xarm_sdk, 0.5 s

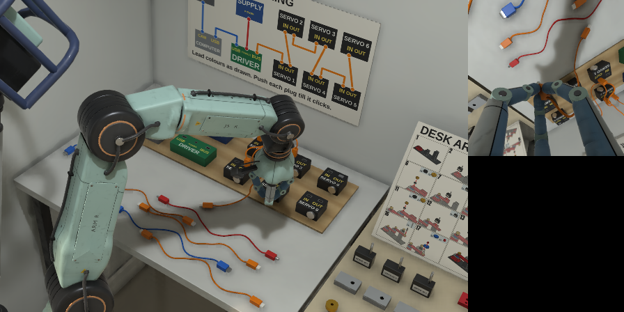R 414 -177 143, 16 12 -98, 87 45 19, 15, tips 0 -20 145, 12 -5 142, -12 -7 142. Base. Camera -564 -673 1152, 66 40 -64, 56 -83 5
arm.set_servo_cartesian([414.3, -177.1, 143.3, 168.8, -1.9, 117.8])
arm.set_gripper_position(88)
arm.move_thumb(0.0, -19.9, 145.3)
arm.move_index(11.6, -5.0, 142.4)
arm.move_middle(-11.6, -6.8, 141.9)
base.move(0.0, 0.0, 0.0)

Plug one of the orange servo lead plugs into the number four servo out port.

arm.set_servo_cartesian([515.0, -152.0, 119.3, 152.2, -1.2, 103.9])
arm.set_gripper_position(136)
arm.move_thumb(0.0, -17.9, 144.7)
arm.move_index(-18.3, -8.3, 122.1)
arm.move_middle(18.4, -7.9, 122.5)
